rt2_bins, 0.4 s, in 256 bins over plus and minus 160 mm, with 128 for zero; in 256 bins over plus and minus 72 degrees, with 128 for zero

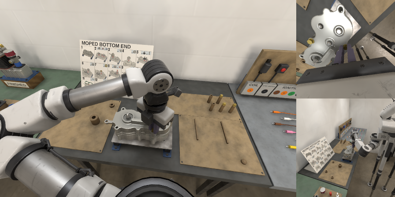R 514 21 971, -1 0 -100, -58 -81 1, 12. Base. Camera 250 9 1387, 70 8 -71, 12 -99 0

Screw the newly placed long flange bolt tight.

0 128 128 128 128 128 128 193 128 128 128
